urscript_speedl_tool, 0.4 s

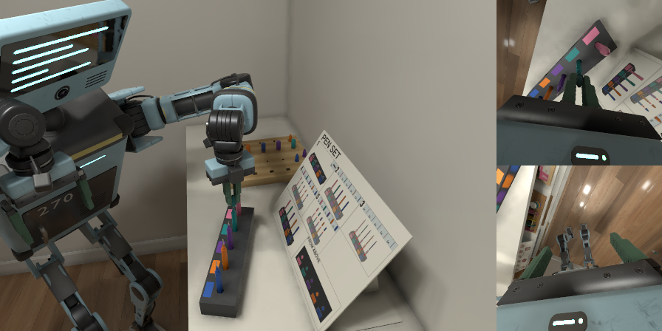R -386 424 487, 0 100 0, -62 0 -79, 110. L -61 533 672, 0 100 0, 90 0 43, 12. Base. Camera 1489, -2 54 84, 100 4 0

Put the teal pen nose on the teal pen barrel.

speedl(in_tool([0.000, 0.000, 0.000, 0.00, 0.00, 0.00]), a=5) # right
rq_move(0) # right
speedl(in_tool([0.000, 0.002, 0.040, 0.00, 0.00, 0.00]), a=5) # left
rq_move(255) # left
set_base([0.000, 0.000, 0.000])
